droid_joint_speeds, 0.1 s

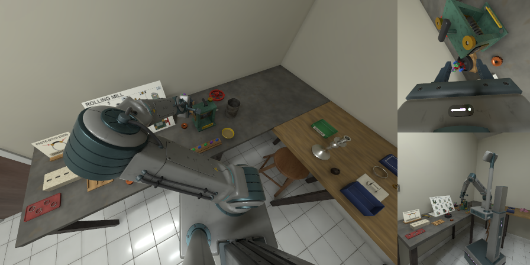R joints -88 46 -67 128 33 7 -65, 522 153 998, 63 -29 -72, -69 21 -69, 60. Torso joints 568. Base. Camera -8 145 1565, 53 -4 -85, -8 -100 0

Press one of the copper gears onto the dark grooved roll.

[-0.22, 0.64, 0.26, 0.07, -0.49, -0.43, -0.38, 0.45, 0.000, 0.000, 0.000, 0.00]
